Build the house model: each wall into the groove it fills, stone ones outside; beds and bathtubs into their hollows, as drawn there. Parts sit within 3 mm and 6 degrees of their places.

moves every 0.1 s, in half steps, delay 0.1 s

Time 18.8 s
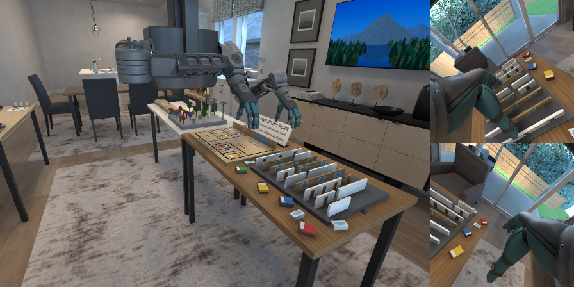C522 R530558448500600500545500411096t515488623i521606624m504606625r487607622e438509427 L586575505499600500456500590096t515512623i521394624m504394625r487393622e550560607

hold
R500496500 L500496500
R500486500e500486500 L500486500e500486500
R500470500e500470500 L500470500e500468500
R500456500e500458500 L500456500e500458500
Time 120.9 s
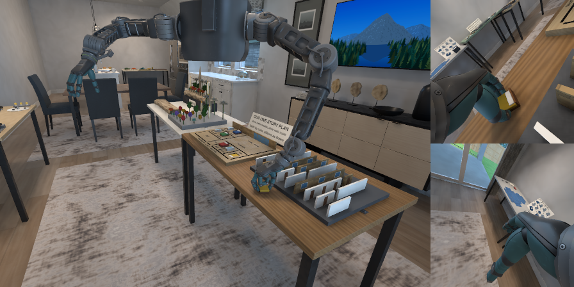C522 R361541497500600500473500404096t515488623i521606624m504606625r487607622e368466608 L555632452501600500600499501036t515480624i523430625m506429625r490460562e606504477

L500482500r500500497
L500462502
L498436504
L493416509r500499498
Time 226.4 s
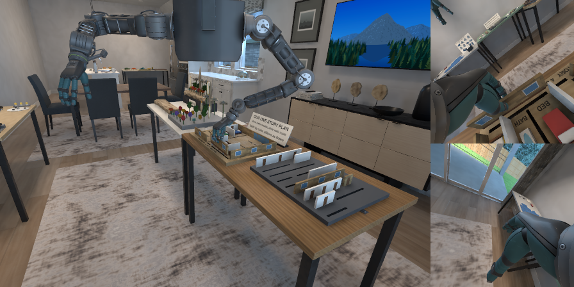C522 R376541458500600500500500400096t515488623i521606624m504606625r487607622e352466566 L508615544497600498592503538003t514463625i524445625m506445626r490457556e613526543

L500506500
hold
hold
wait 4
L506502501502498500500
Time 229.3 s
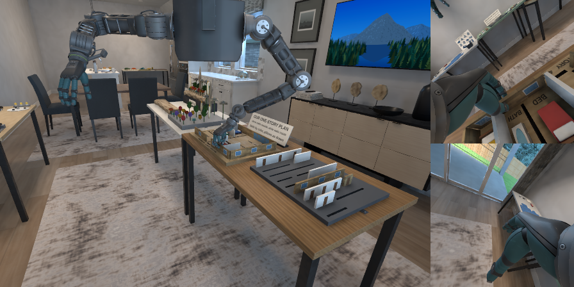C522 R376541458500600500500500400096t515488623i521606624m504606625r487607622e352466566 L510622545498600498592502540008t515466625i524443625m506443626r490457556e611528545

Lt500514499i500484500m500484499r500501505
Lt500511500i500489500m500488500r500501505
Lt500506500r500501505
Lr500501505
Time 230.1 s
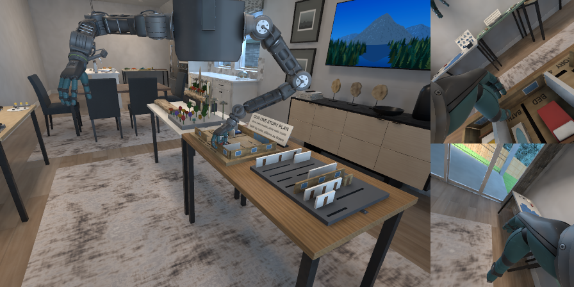C522 R376541458500600500500500400096t515488623i521606624m504606625r487607622e352466566 L510622545498600498592502540035t515478624i524429625m506428625r490460566e611528545

L500468500e511490489
L507448489
L516432471
L530436447500496500500
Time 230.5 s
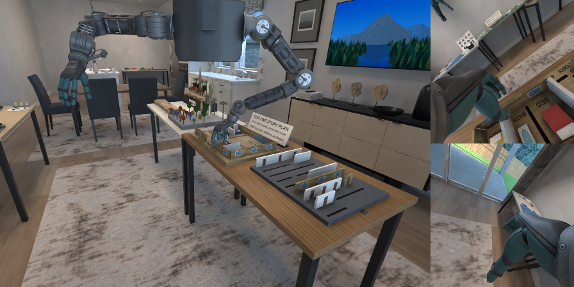C522 R375541458500600500500500400096t515488623i521606624m504606625r487607622e352466566 L511612542498600498591502540035t515478624i524429625m506428625r490460566e616524542

L544462424500490500500
L552486407500480500500
L556498403498472500500
L556500403498466502500e519466490
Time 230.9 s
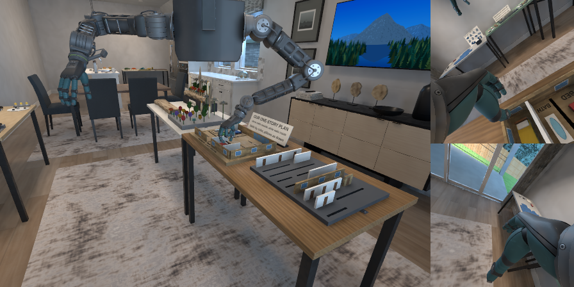C522 R376541458500600500500500400096t515488623i521606624m504606625r487607622e352466566 L520607527498600498587502550035t515478624i524428625m506428625r490460566e621516540

L556500403500462502500
L556500401500460500500
L556502405500460500500
L558500407498462500500
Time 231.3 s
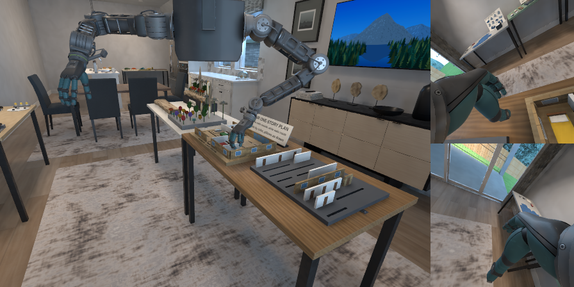C522 R375541458500600500500500400096t515488623i521606624m504606625r487607622e352466566 L534607504498600498567503574035t515478624i524428625m506428625r490460566e626509538

L560500407498462500500
L564500408498460500500
L565500410498460500500
L567500412500460500500
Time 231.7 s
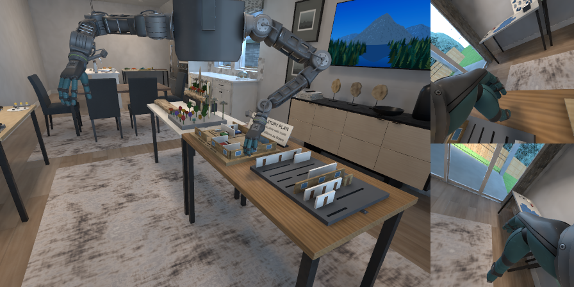C522 R376541458500600500500500400096t515488623i521606624m504606625r487607622e352466566 L547607484499600496543504590035t515478624i524428625m506428625r490460566e627506537

L569500414500460500500e501492484
L571500416498462500500e500494482
L573500416498462498500
L575502417500460498500
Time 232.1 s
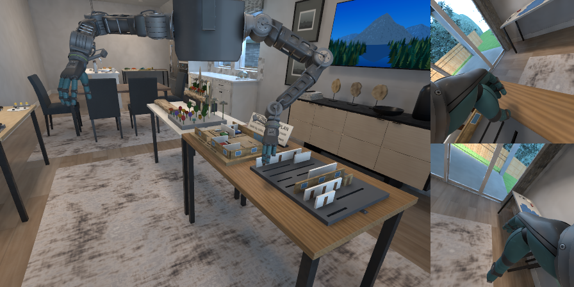C522 R376541458500600500500500400096t515488623i521606624m504606625r487607622e352466566 L561607468500600495519505598035t515478624i524428625m506428625r490460566e627505534

L575500419500460500500
L580500423498460500500
L580500425498462500500
L580500423498462500500
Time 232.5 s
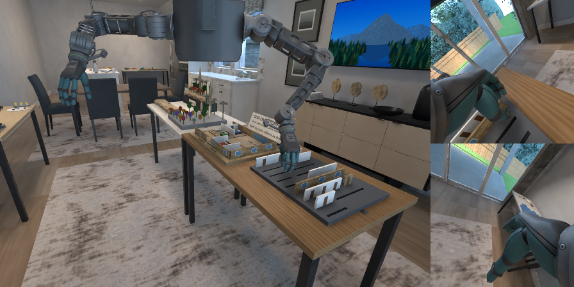C522 R376541458500600500500500400096t515488623i521606624m504606625r487607622e352466566 L578607451501600495490505599035t515478624i524428625m506428625r490460566e626506531

L582500423500462498500
L582502425500464498500e485510469
L582502425500470498500
L576510429498478500500
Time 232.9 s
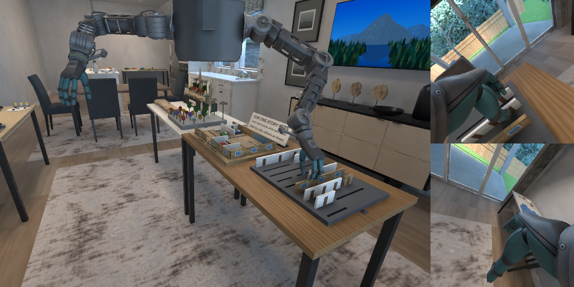C522 R375541458500600500500500400096t515488623i521606624m504606625r487607622e352466566 L595607435503600495464505593035t515478624i524428625m506428625r490460566e624508526

L565524440500488500500
L545532460
L520528480500498498500
L506520498
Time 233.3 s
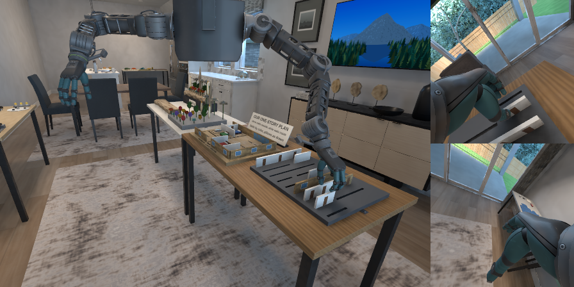C522 R376541458500600500500500400096t515488623i521606624m504606625r487607622e352466566 L607613424503600496456505590035t515478624i524428625m506428625r490460566e618513519

hold
hold
hold
L498500500
hold
